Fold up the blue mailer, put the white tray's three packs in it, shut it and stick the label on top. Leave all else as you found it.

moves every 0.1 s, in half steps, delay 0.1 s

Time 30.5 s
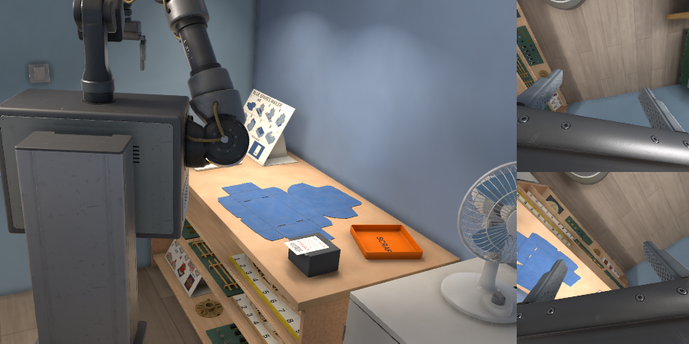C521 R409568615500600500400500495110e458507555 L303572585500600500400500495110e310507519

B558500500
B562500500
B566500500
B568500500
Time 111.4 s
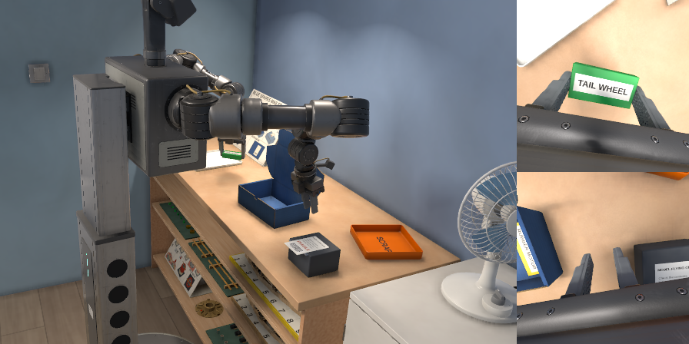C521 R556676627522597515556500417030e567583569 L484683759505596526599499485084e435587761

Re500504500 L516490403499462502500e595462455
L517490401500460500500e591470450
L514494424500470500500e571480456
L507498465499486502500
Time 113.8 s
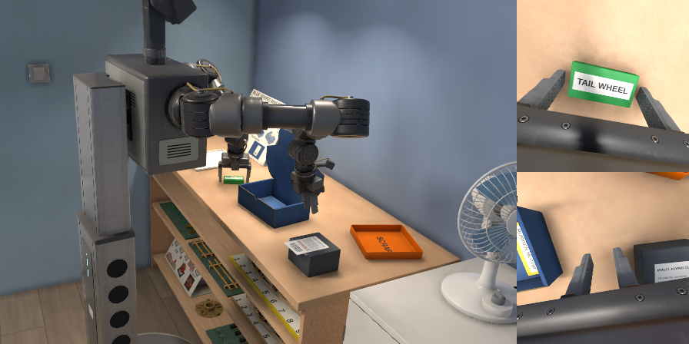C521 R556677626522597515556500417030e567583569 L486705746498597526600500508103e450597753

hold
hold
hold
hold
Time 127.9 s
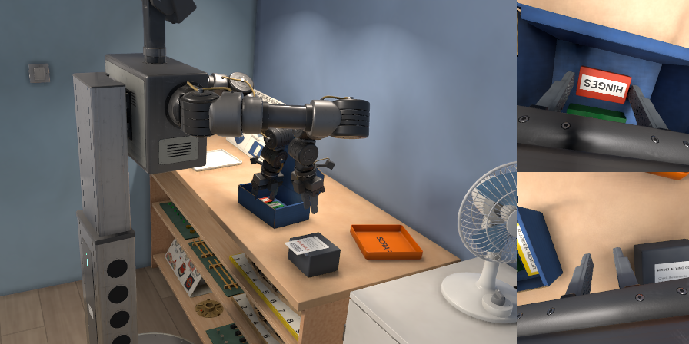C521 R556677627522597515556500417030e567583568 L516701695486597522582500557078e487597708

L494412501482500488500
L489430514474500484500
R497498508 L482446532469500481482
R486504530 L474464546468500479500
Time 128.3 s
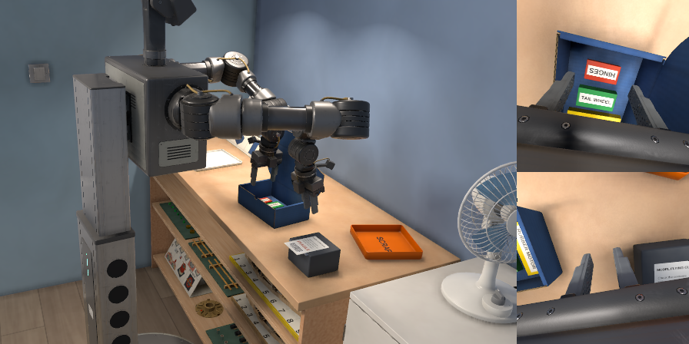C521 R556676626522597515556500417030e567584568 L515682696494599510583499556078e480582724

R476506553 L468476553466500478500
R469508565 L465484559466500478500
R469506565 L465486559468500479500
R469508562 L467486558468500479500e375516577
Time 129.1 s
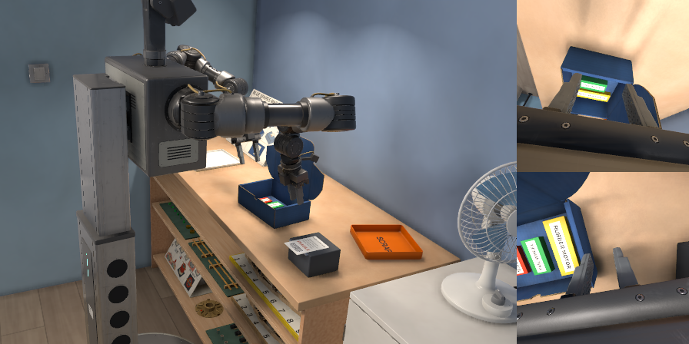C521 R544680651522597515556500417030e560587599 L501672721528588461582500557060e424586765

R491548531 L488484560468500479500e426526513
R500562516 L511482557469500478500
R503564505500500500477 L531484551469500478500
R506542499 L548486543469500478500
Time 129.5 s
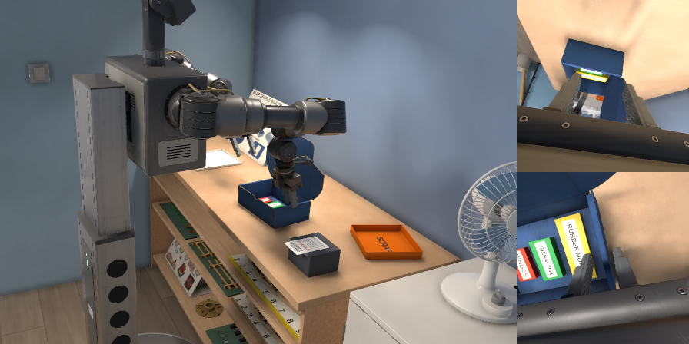C521 R541689658522597514556500417030e558594604 L499669733539573444582500557060e414590767

R503514500 L557488535468500479500
L560488530466500478500
L561488526467498477500
L562490521469498478500
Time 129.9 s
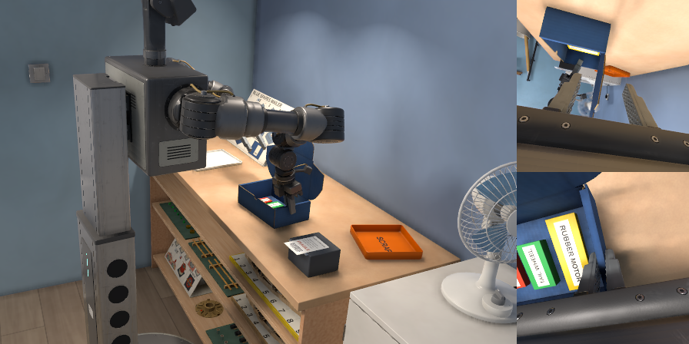C521 R542694658522597514556500417009e558598604 L513665742550547427583500556060e423603763

L564490513471500479500
L566492478480500487500
L561496443491498495500
L515496430497498498500
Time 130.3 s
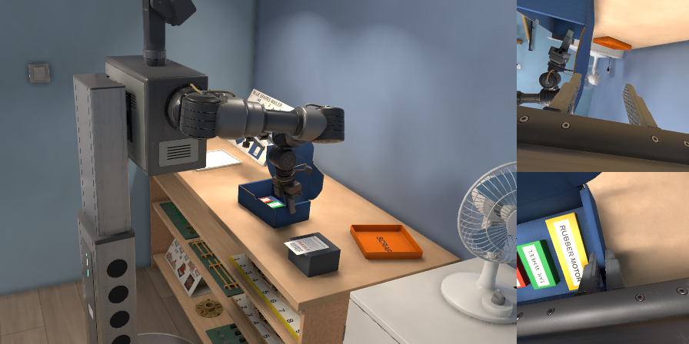C521 R542694658522597514556500417009e558598604 L525664743554527420583500556060e434611758

L463496434
L443496449
L457496458
L481500459
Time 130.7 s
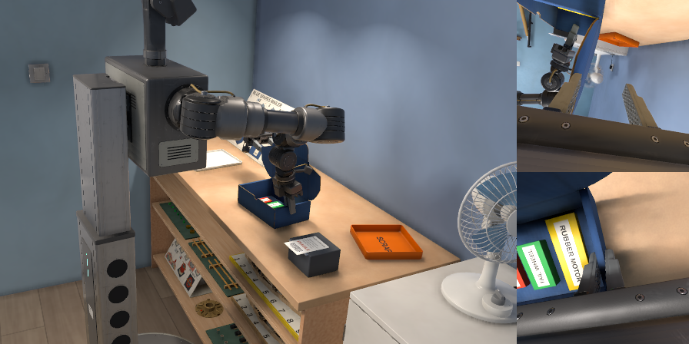C521 R542694658522597514556500417009e558598603 L521663728555526421582500557060e422614761

L499500456
L511500458e504502498
L516500461
L516500464
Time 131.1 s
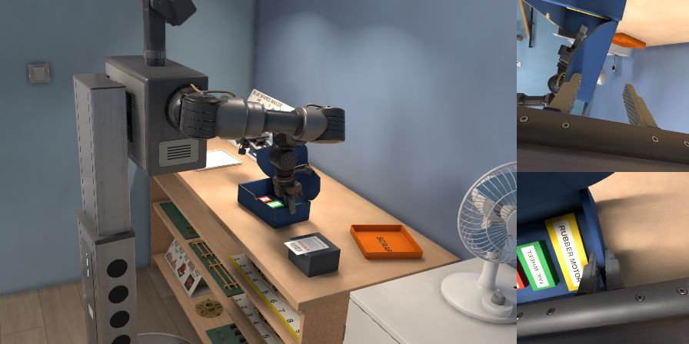C521 R542694657521597514556500417009e558598603 L521663720555526420582500557060e421615761

L519500467
L530500462
L539502457
L542502460
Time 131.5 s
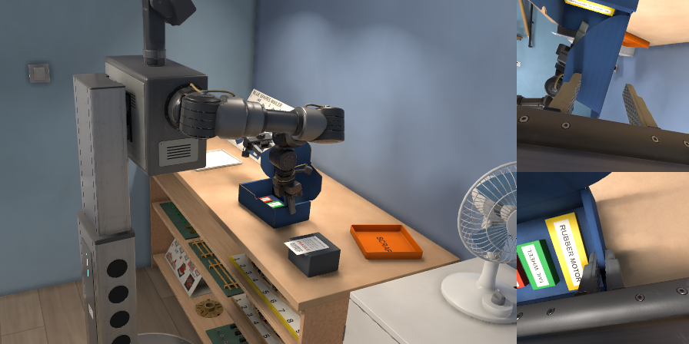C521 R542694657522597514555500417009e558598603 L526663712555526420582500557060e427617759

L541502468
L525500484
L509500495
hold
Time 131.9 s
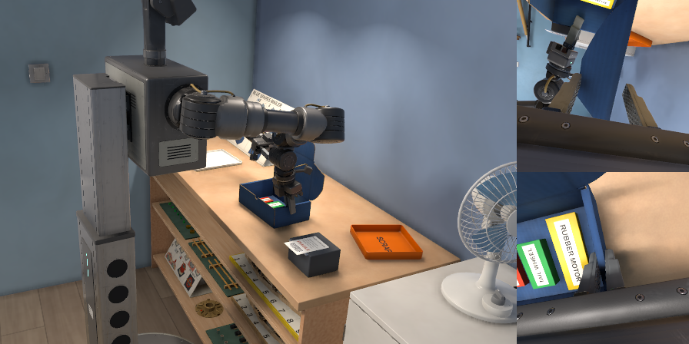C521 R542694657522597514555500417009e558598604 L532663707555526420582500557060e432619756

L500500500500500500460
L500500500500500500460
L500500500500500500460
L500500500500500500460
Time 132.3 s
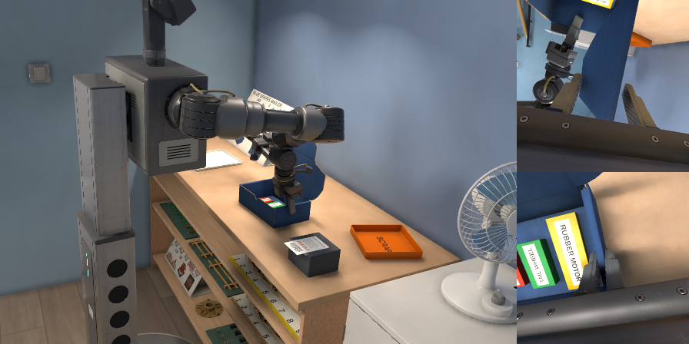C521 R542694658522597514555500417009e558598604 L532663707555526420582500557044e432619756

L500500500500500500490
L498500499500498500485
hold
hold
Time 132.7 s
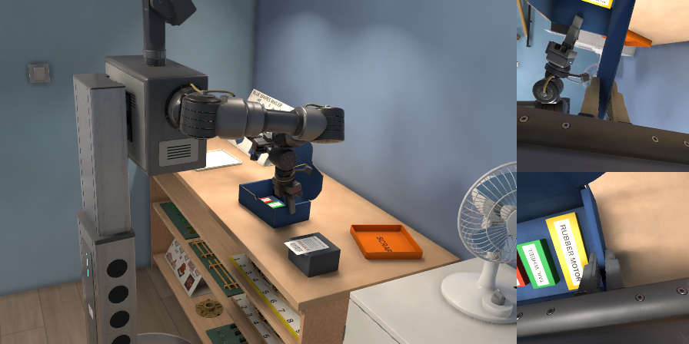C521 R542694658522597514555500417009e558598604 L532663707555526420582500557015e432619756

hold
hold
hold
hold
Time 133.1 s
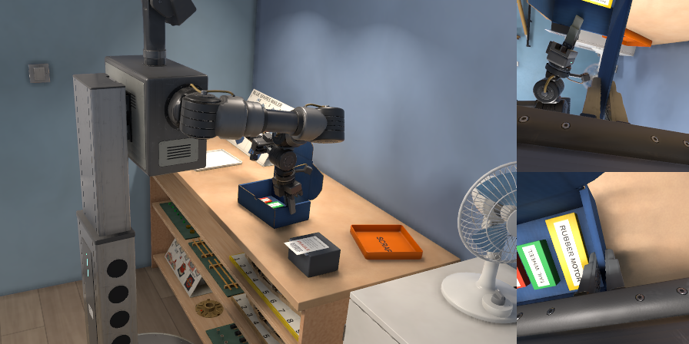C521 R542694658522597514556500417009e558598604 L532663707555525420582500557008e432619756

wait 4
R500498500503500500515
hold
R498498499500500500500
L501500498
R500500500
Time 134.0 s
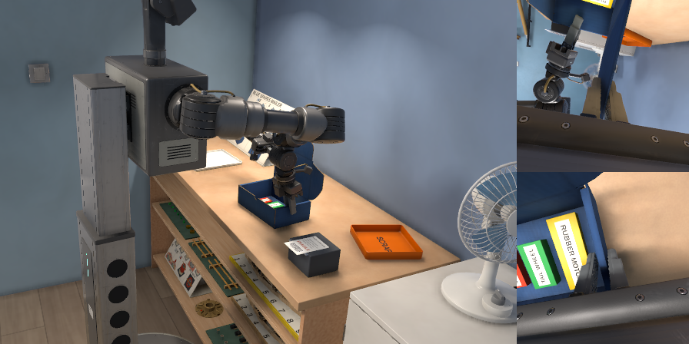C521 R542694657521597515556500417024e558598603 L532663707555526420582500557008e432619756

hold
R501478498
R501434496e509446495
R508416481505500507476e524436457
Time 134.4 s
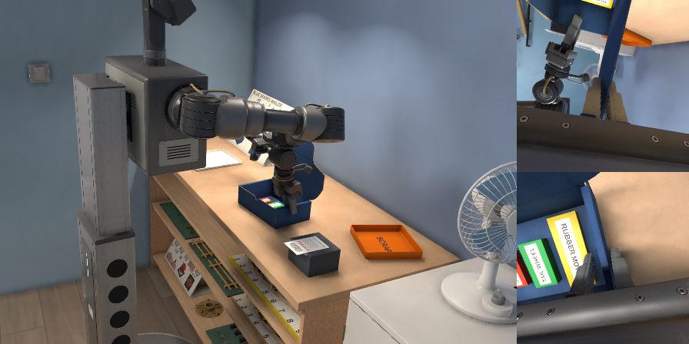C521 R542690657521597515556500417024e559593603 L532663707555525420582501557008e431619756

R518434458513498518500e540456396
R527454440520496526500e544482348 L501500498
R533468429522494530500
R541472436522494530500
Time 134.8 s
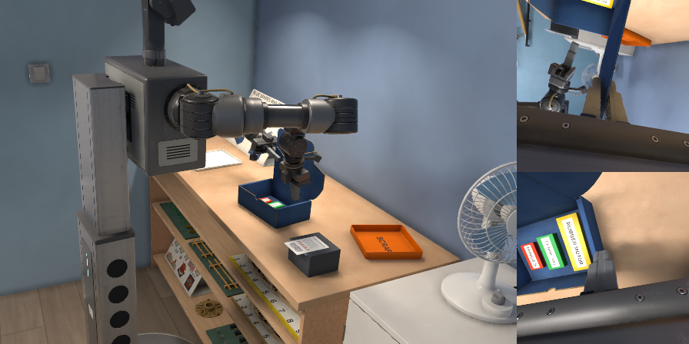C521 R545678650511597523556513419000e565587584 L532663707555525421582500557008e431619756

R550472453522494530500
R557472484520496529500 L497500500502500497500
R563472517520496529500 L493500499506500492500
R565476537522494530500 L490500497507500491500
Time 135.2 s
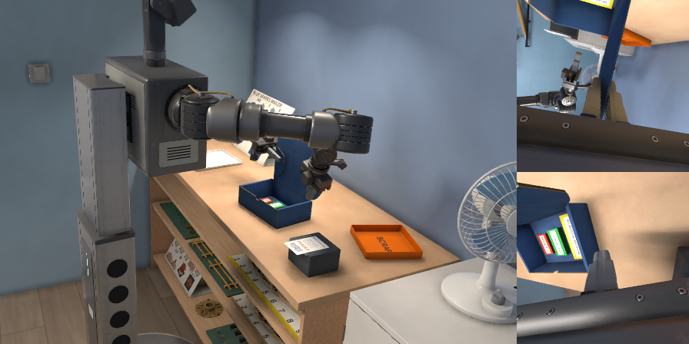C521 R556671640488591539554539425000e566589555 L532663706555526421582499557008e431619757

R566476545523494529500 L489502494507500488500
R564476548520496526500 L492500494506500489500
R560472553518498522500 L495500496
R528476561513498516500
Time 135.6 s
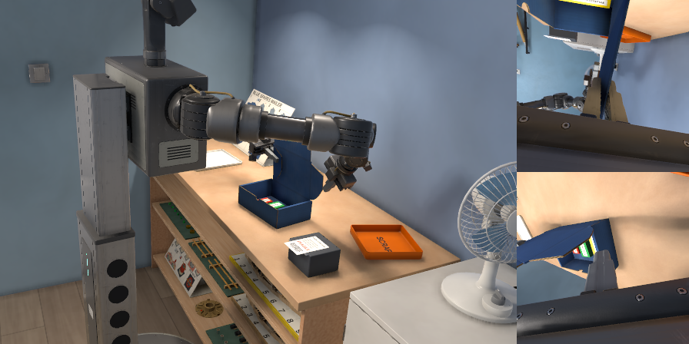C521 R572665650466578553545563436000e567592562 L530663705558525422581490557008e428620757

R477482571
R448488556e499498527
R448494517 L497500500502500497500
R457500486 L497500498
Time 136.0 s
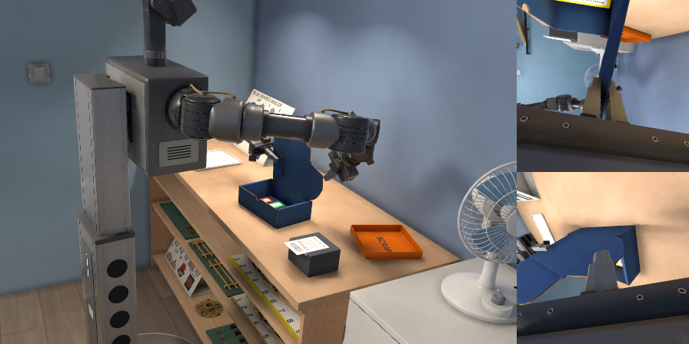C521 R567662663462574555542567439000e567592568 L530663705558525422582490557008e428619757

R464506471 L497500495502500497500
R466506473 L498500496504500495500
R458506479 L497500500504500495500
R448510489 L496502502505498494500
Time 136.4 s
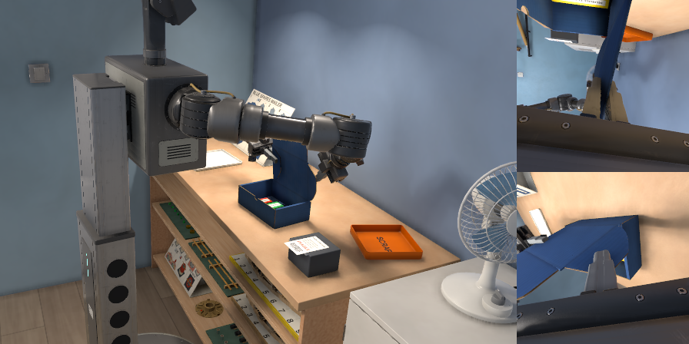C521 R561662658463574556542567439000e567594562 L529664704557525422582486556008e428619757

R440512495 L496502499507496491500
R438514504 L492502497508496486500
R440518514 L489504494511496483500
R447522512 L486506492515494478500
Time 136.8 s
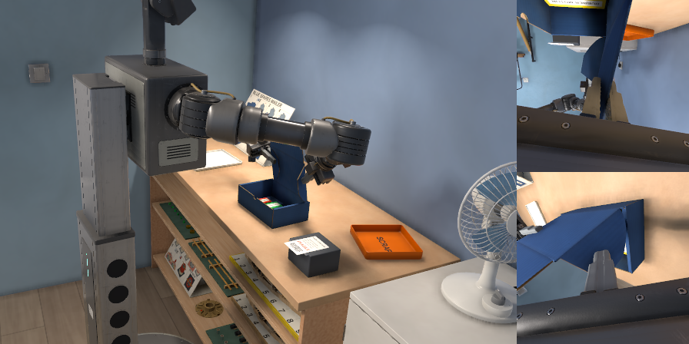C521 R549664657463574556542567439000e566597558 L528664703558525422582478554009e426619758

R462524500 L482510488518494474500e469508506
R472526490 L478512485519496469500e471510505
R477530487 L480516484519496469500
R482532488e498510496 L480516484519496469500
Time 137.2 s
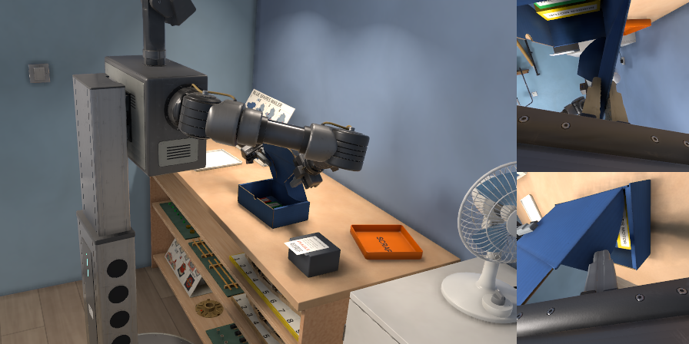C521 R541669658463574556542567439000e566601558 L523666701563524426575457550008e421620759

R485534490e498510499 L481520485521496468500
R488532493e497516498 L481520485519498469500
R491532493e495522496 L484520488518498471500
R497508485498500499500 L487520487516498474500
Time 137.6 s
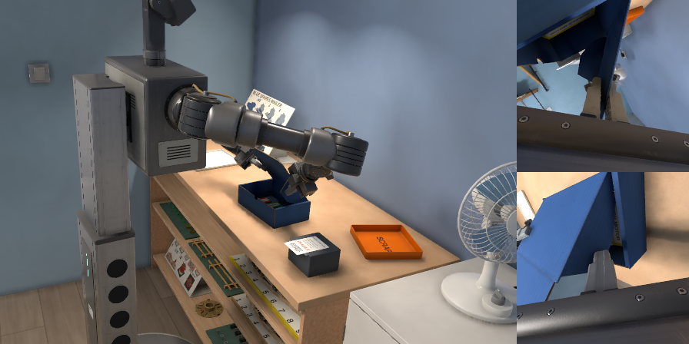C521 R537676655462574556542567439000e565604557 L519670698569520430562434542008e415624759

R505464471494500498500 L489518488513500477500
R503424474489500494500 L490518490512500479500
R489410488485500490500 L491518493512500482500
R470414509480500487500 L491514495508500486500
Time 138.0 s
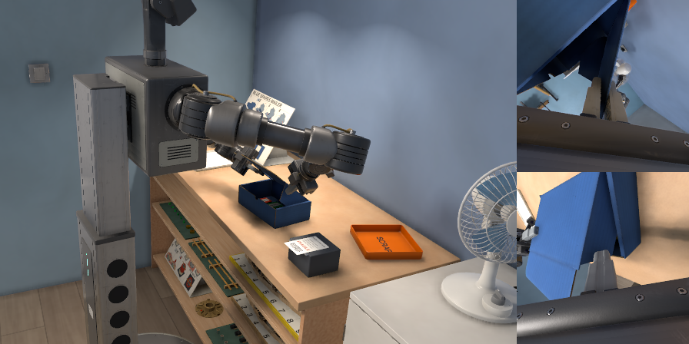C521 R537670650464577553543564436000e566599554 L517673696572516432549420534008e413628757

R455426531478500485500 L496508499503500492500
R444450550478498485500e498428618
R436476564478498485500e487444641
R434494570478500485500e474458648
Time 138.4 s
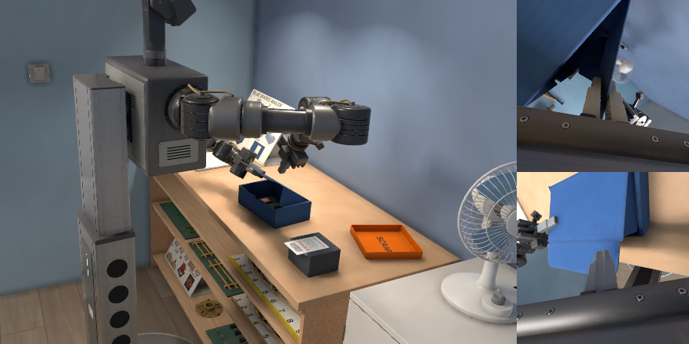C521 R528655656472587540549549428000e567584571 L516675695573514433544415530008e412630757

R434500573478500485500
R434500573480500487500
R433498574484500488500
R435512566491500493500
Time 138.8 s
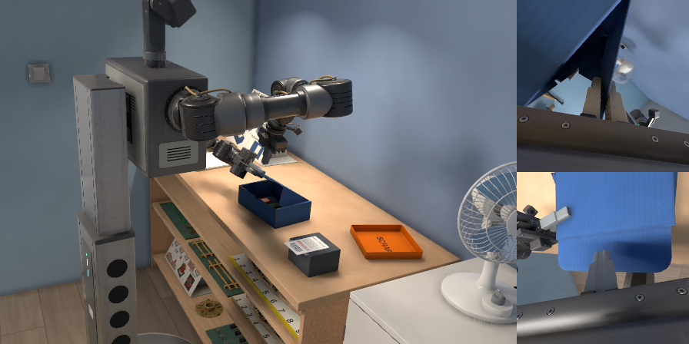C521 R514654671482595526554532422000e558576603 L516675695573514433544415530008e412630757

R440532552
R460534534
R483518515500500500500
hold
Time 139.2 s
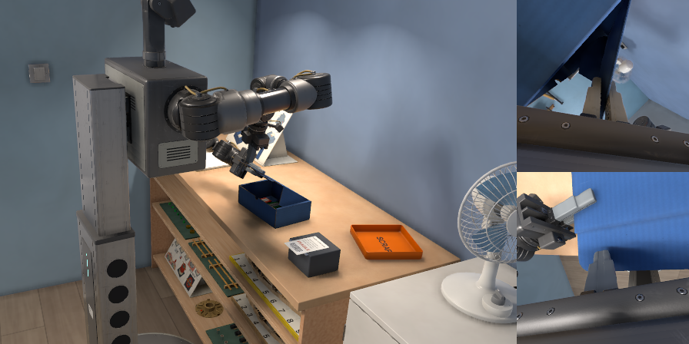C521 R501659683485597521555526420000e547578622 L515675695573514433544415530008e412630757

L500500500
hold
R497508498
R492520494
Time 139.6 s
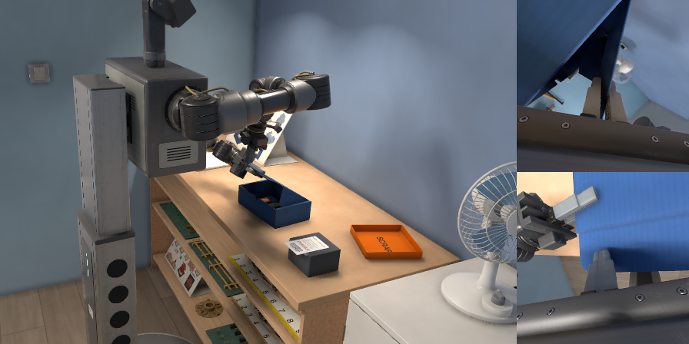C521 R501659683485597521555526420000e547578622 L515675695573514433544415530008e412630757

R489532491
R489540491
R494544495
R498540499
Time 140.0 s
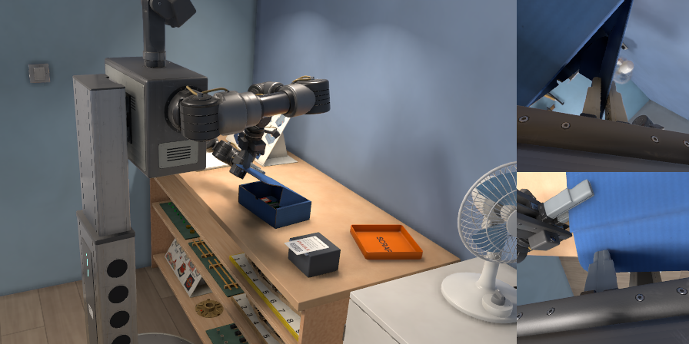C521 R499665682485597522555526421000e547583622 L515676695573515433544415529008e412630757

R503536502
R507536503
R512536507
R517532511
